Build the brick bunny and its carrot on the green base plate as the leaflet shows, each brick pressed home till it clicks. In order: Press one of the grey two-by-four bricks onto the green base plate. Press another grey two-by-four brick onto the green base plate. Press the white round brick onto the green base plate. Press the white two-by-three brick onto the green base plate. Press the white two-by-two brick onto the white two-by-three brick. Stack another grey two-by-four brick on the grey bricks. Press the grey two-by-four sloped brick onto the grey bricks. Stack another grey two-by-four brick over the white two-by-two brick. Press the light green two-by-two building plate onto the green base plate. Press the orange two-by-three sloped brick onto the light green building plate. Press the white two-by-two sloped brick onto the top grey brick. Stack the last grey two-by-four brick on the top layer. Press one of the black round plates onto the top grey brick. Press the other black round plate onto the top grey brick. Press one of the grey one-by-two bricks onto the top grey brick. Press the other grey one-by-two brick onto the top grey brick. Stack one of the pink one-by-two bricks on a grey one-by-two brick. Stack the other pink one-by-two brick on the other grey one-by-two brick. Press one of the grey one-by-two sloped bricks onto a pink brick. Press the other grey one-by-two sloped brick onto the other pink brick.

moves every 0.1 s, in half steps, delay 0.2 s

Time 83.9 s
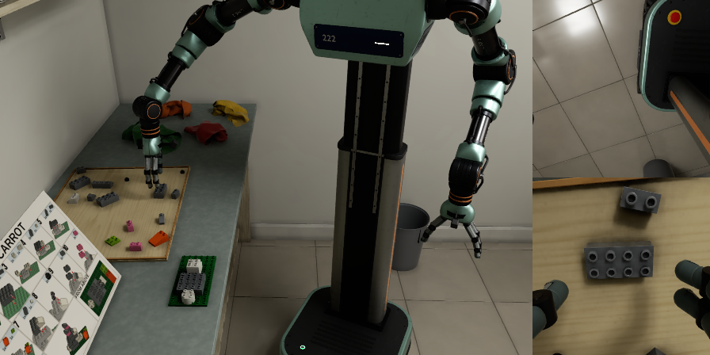C529 R406703618500600498497498400078t500452645i512547647m488548647e452591655 L627725549500600500411500546126t500575645i512426647m488426647e655610597

hold
R502498496
R504498495
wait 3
R504520502501502502500
R508540504501504502500
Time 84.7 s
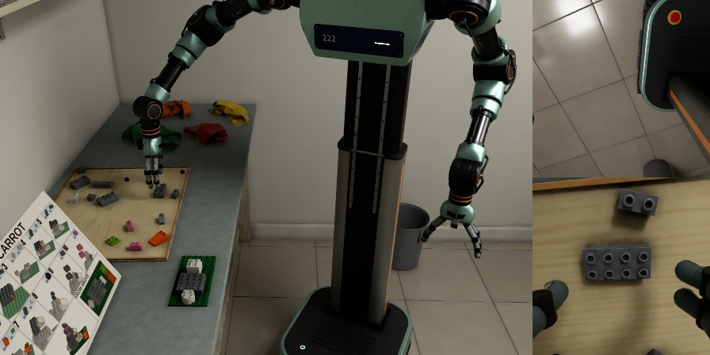C529 R406703617500600498497498400078t500452645i512547647m488548647e452592655 L627725549500600500411500546126t500575645i512426647m488426647e654610597

R508546502
R504540499
R502524499
hold
R502500499
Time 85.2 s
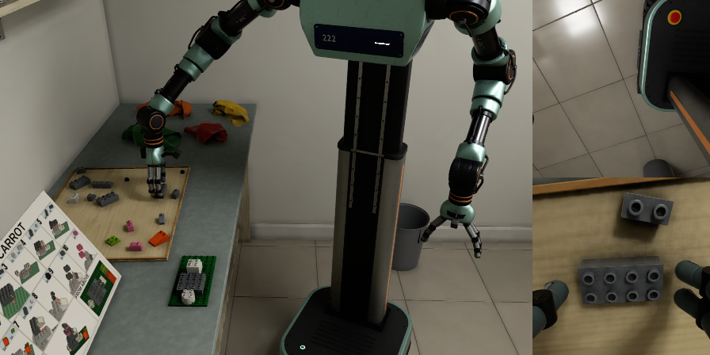C529 R407714618500600498496498400078t500452645i512547647m488548647e458603651 L627725549500600500411500546126t500575645i512426647m488426647e655610597

hold
Rt500505500i500496500m500496500
Rt500506500i500495500
Rm500496500
Rt500504500i500495500m500495500
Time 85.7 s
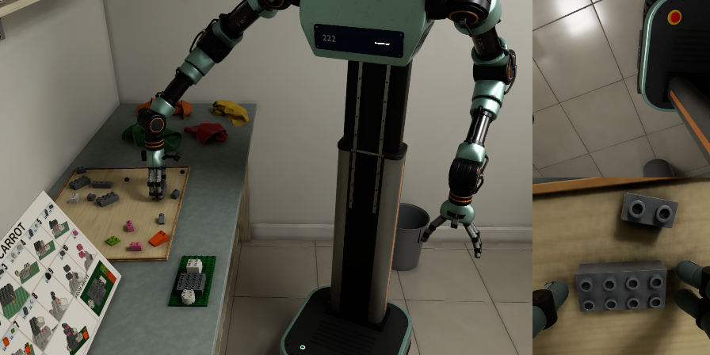C529 R407714618500600498496498400075t500454645i512545647m488546647e458604651 L627725549500600500411500546126t500575645i512426647m488426647e655610597

Rt500504500i500495500m500495500
Rt500504500i500495500m500495500
Rt500505500i500495500m500495500
Rt500501500i500499500m500495500
Rt500499500m500499500
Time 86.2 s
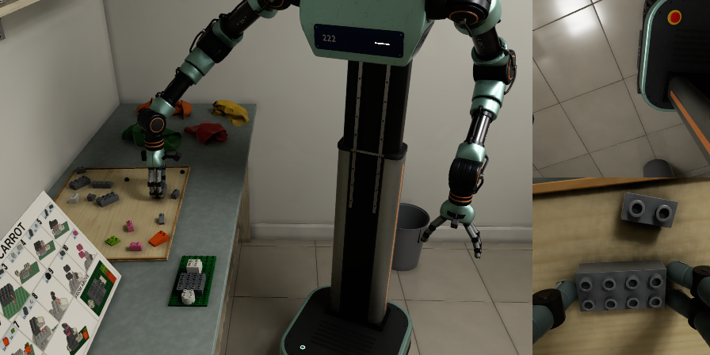C529 R407714618500600498496498400063t500460645i512539647m488540647e458604651 L627725549500600500411500546126t500575645i512426647m488426647e655610597

Rt500510499i500492499m500493499
Rt500522495i500484497m500485497
Rt500530492i500478496m500479496
R502492499
R501472497t500529492i500477495m500477495
R504452488500494500500
R520456451500480500500
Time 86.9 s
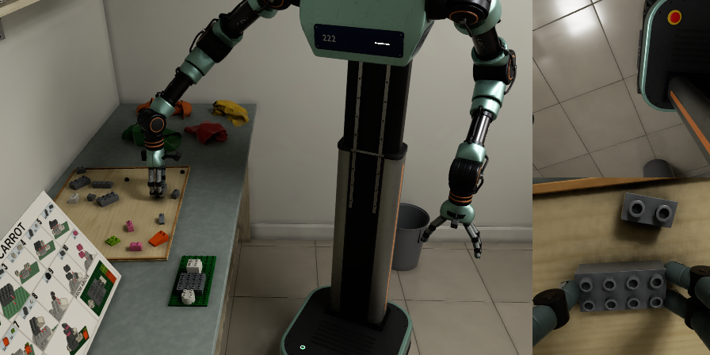C529 R407713618500600498496498400058t500463645i512537646m488537647e457601653 L627725549500600500411500546126t500575645i512426647m488426647e655610597

R537474411502464499500
R543484390502458499500
R545488386500456500500
R545488386500454500500
R544488385500454500500
